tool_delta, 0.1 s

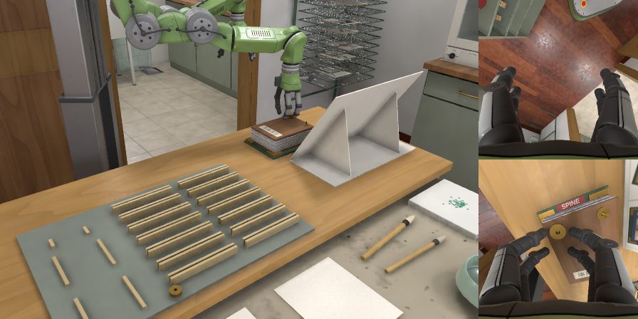R 179 564 1358, 0 100 0, 32 0 -95, 32, tips 18 -24 146, 18 24 147, -18 24 146, -18 -23 146. L -3 482 1803, 0 100 -1, -96 0 29, 126, tips 19 74 147, 18 -74 147, -18 -74 147, -18 74 147. Base. Camera 651, 1 49 87, 100 -2 0

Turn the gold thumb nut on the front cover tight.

R502510500500500438501t500500500i500499500m500500500r500500500 L500500500500500500500t500499500i500500500m500501500r500500500 B500500500
